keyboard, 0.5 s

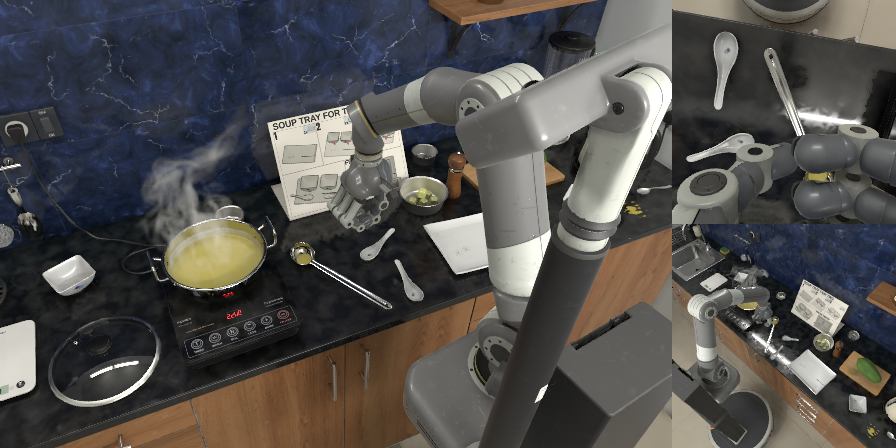R 64 836 966, 0 100 0, -87 0 -49, 0, tips 0 -1 175, 30 14 132, 0 16 133, -30 14 132. Base. Camera 1086, -1 66 75, 100 1 0

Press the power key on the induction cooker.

> a96 f17 s60 e3 thumb 0 1 1 middle 0 -1 -1
